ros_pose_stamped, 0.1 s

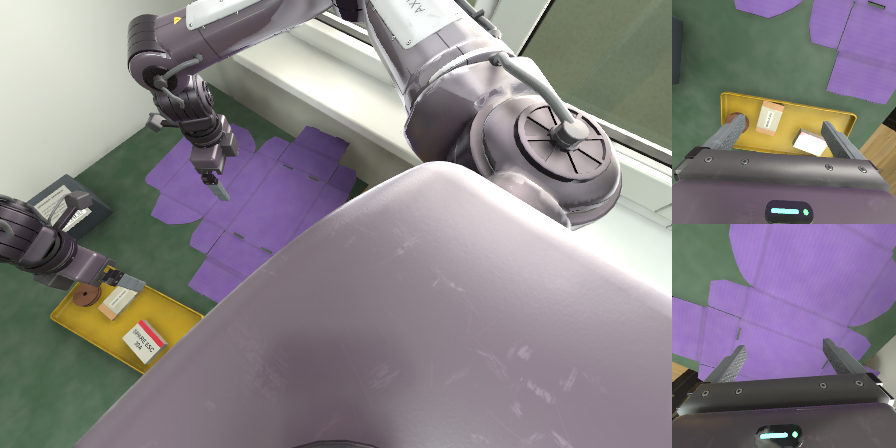R 525 -177 113, 0 0 -100, 64 -77 0, 110. L 515 122 111, 0 0 -100, -93 -36 0, 110. Base. Head -49 65. Camera 95 -47 659, 27 -32 -91, -76 -65 0
right_pose: {position: {x: 0.5246, y: -0.1774, z: 0.1134}, orientation: {x: -0.941, y: -0.339, z: 0.000, w: 0.000}}
right_gripper: {position: 0.1100}
left_pose: {position: {x: 0.5153, y: 0.1225, z: 0.1113}, orientation: {x: -0.823, y: 0.568, z: -0.001, w: 0.000}}
left_gripper: {position: 0.1100}
base: {forward: 0.0000, left: 0.0000, turn_left: 0.000}
head: {pan: -0.860, tilt: 1.134}

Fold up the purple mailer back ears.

right_pose: {position: {x: 0.5251, y: -0.1772, z: 0.1130}, orientation: {x: -0.941, y: -0.339, z: 0.001, w: 0.000}}
left_pose: {position: {x: 0.5157, y: 0.1225, z: 0.1108}, orientation: {x: -0.823, y: 0.568, z: 0.000, w: 0.000}}
base: {forward: -0.0136, left: 0.0113, turn_left: -0.067}
